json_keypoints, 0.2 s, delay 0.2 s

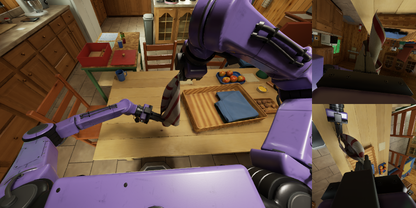R 413 -120 527, 43 0 -90, 90 0 43, 6. L 382 -57 249, -26 -92 -29, 96 -27 0, 6. Base. Camera 121 -5 782, 57 -4 -82, -6 -100 0
{"right": {"points": [362.2, -120.2, 635.5, 401.8, -120.3, 521.5, 425.0, -120.2, 532.4]}, "left": {"points": [413.2, 54.2, 282.8, 395.1, -60.1, 248.6, 369.8, -53.1, 248.6]}, "base": [0.0, 0.0, 0.000]}

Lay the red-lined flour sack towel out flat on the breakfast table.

{"right": {"points": [398.3, -119.3, 598.2, 438.4, -123.8, 484.6, 459.6, -123.7, 494.5]}, "left": {"points": [440.2, 85.2, 311.4, 433.5, -21.4, 255.5, 410.6, -16.9, 254.6]}}
